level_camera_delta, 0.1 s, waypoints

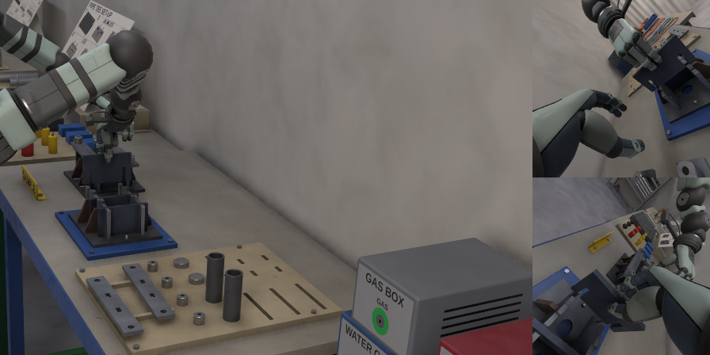R -332 633 1890, 0 100 0, -47 0 88, 3, tips 12 31 104, 20 46 105, 4 46 105, -8 37 47. L -327 626 2035, 26 94 -23, -70 35 63, 50, tips 13 -8 104, 20 -70 105, 5 -71 106, -8 -34 55. Base. Camera 1645, 2 33 94, 100 -7 0

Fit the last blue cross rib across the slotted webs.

R499506500500500500497t501517493i498492497m500492496r500499500 L500499499501500501500t500500500i500500500m500500500r500500499 B500499500
